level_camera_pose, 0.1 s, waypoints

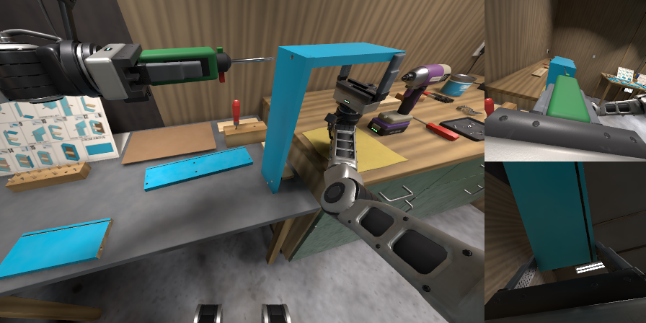R 296 81 433, -13 -99 -6, 31 1 -95, 105. L -82 71 298, 95 3 32, 32 0 -95, 42. Base. Head 0 44. Camera 464, 0 70 72, 100 0 0
R574520358487401494531501405105 L480518325595503532532500405042 B500500500 E500500

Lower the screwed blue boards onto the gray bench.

R564515356478403492532500405095 L470518325594515531532499405032 E500498
